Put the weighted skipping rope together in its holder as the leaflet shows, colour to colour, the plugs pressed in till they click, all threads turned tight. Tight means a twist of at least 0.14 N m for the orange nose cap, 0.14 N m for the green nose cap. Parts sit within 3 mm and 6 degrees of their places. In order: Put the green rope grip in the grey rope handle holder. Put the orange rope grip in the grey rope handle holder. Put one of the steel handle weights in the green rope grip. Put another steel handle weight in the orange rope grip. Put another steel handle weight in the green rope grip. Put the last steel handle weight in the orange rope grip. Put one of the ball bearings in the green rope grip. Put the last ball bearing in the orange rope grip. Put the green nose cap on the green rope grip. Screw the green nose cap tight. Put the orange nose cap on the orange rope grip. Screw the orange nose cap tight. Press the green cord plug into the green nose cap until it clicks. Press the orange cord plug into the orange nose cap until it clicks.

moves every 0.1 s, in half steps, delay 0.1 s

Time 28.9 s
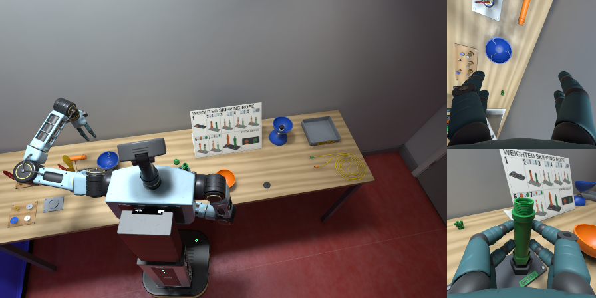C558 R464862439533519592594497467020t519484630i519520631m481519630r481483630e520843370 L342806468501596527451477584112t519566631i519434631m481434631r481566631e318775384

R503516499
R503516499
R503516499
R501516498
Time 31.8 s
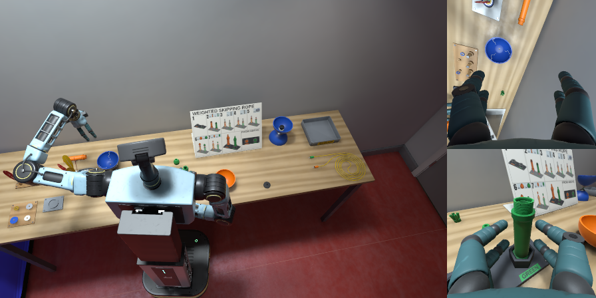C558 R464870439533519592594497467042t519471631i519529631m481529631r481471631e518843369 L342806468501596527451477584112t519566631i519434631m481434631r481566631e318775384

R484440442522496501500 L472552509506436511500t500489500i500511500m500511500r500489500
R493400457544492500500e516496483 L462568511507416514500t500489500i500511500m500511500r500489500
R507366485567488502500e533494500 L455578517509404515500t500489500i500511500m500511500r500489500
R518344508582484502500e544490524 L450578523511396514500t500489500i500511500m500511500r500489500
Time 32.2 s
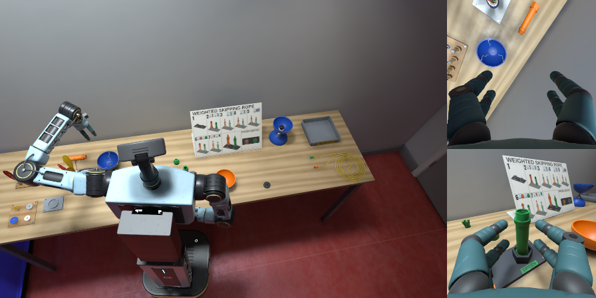C558 R462861432531508595595501469042t519471631i519529631m481529631r481471631e519843367 L337814470487595527428472564087t519551631i519448631m481448631r481552631e319776384

R523332521593480503500e554486551 L446572528511392509500t500489500i500511500m500511500r500489500
R523326521598478501500e558482570 L439564532511390505500t500489500i500511500m500511500r500489500
R519324511603472496500e560476580 L432554535511390500500t500489500i500511500m500511500r500489500
R515322496606468493500e564466586 L428546538511390496500t500489500i500511500m500511500r500489500
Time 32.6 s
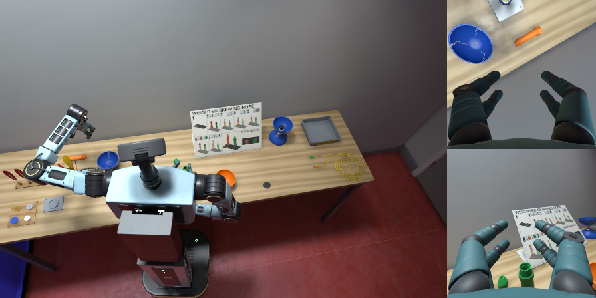C558 R465835435521465591598513482042t519471631i519529631m481529631r481471631e526841372 L327825474470593519407467515060t519537631i519461632m481461632r481539632e321785391

R509324475609460488500e570456587 L424538538511392490500t500495500i500510500m500510500r500490500
R505330456609456482500e574444588 L423534533513392486500t500496500i500505500m500505500r500495500
R499346440611452473500 L428540524515392482500t500496499i500504499m500504499r500496499
R495366429612450467500 L433550511514392480500t500489497i500514496m500514496r500486496
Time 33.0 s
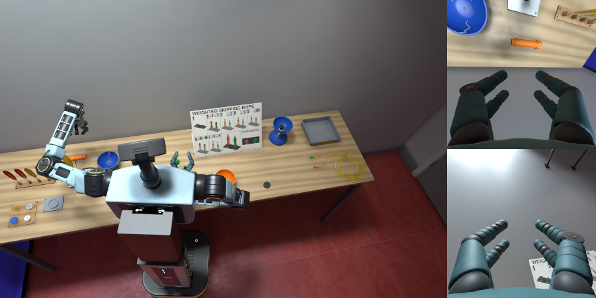C558 R465808431502421562599509509042t519471631i519529631m481529631r481471631e536835384 L316831480468595506412473460043t519529631i519470632m481470632r481530632e326794401

R492396426611452458500 L441566495514394478500t500499500i500502500m500502500r500498500
R489428427610456451500 L447578481515394476500
R490464430609462444500 L454592466515394476500t500505501
R491494437608466437500 L459600455515394476500
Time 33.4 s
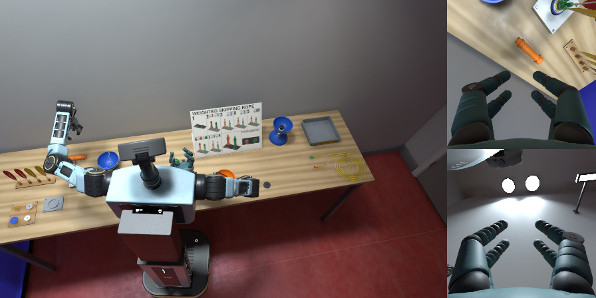C558 R463791419474404508593477530042t519471631i519529631m481529631r481471631e547824396 L306841480479598497445486417036t519526631i519474631m481474631r481526631e330798406

R496522446606472432500e550400549 L462608448514394474500
R501540459603476428500 L467608446513398475500
R512558474602480425500 L473608453512416479500
R519570491600482420500 L480602462509436484500
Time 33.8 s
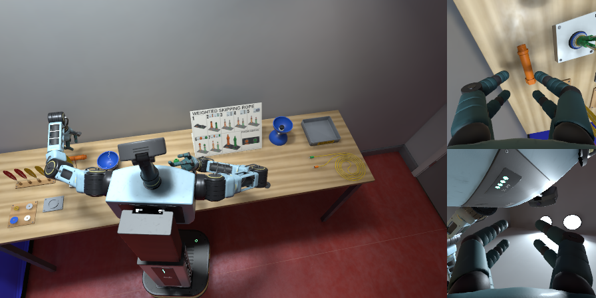C558 R461794410446429455572433519042t519471631i519529631m481529631r481471631e555810403 L301858473494600497496497400039t519528631i519473631m481473631r481527631e330802402

R531582510597488417500 L487590475506460492500
R540588527594494413500 L496572485
R559586553588502408500 L499546493
R575580576582510406500 L502522496
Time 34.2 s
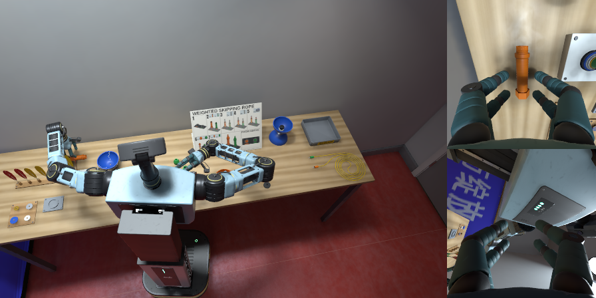C558 R466810411431495428531408477042t519471631i519529631m481529631r481471631e562793405 L299873469500600499519499402039t519528631i519473631m481473631r481527631e331807401

R592568601572518405500
R603554617564526408500
R614536626557534414500
R619522629552540418500
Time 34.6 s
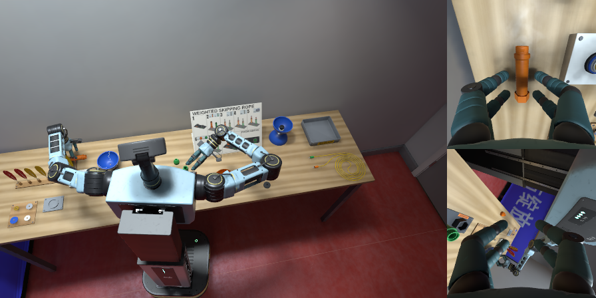C558 R481821428435552444483419445042t519471631i519529631m481529631r481471631e566783401 L299874469500600500519500402039t519528631i519473631m481473631r481527631e332807401

R625504627549544426500
R626490623548546432500
R630474620545550439500
R630464616545550444500
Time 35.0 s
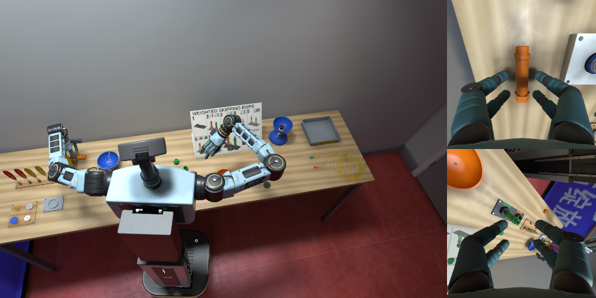C558 R497822445449581471447444436042t519471631i519529631m481529631r481471631e568778398 L299874469500600500519500402039t519528631i519473631m481473631r481527631e332807401

R632454610545552450500
R629448607543552454500e503472484
R621448597541550459500e504480491
R608452586537544462500e499480497
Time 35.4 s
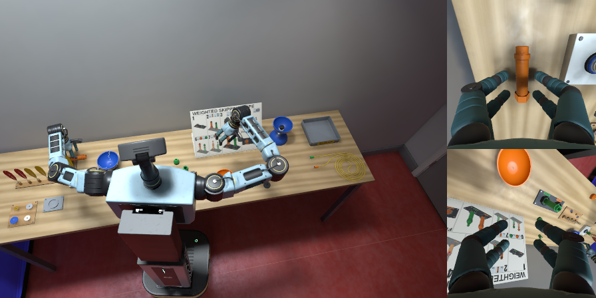C558 R518816463469595502420475446042t519471631i519529631m481529631r481471631e569774395 L299874469500600500519500402039t519528631i519473631m481473631r481527631e332807401

R589462571530536468500
R569470556524528476500
R545480536516518485500
hold
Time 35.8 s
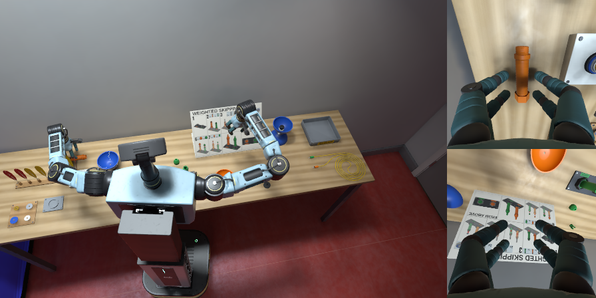C558 R533810476488597523408498461042t519471631i519529631m481529631r481471631e569772394 L299874469500600500519500402039t519528631i519473631m481473631r481527631e331808401

R510496507504504495500
R503498499
hold
hold
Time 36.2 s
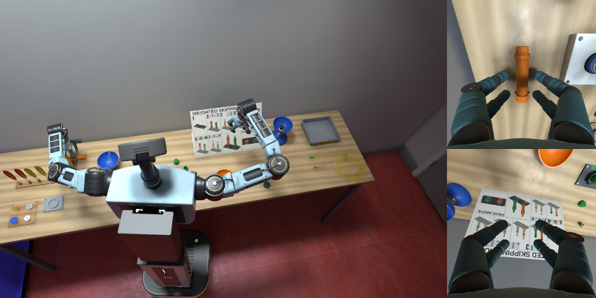C558 R534809477491596525407500463042t519471631i519529631m481529631r481471631e569772394 L299874469500600500519500402039t519528631i519473631m481473631r481527631e331808401

L502514496501498498500
L504530495
R501500498 L504546495
L504550495
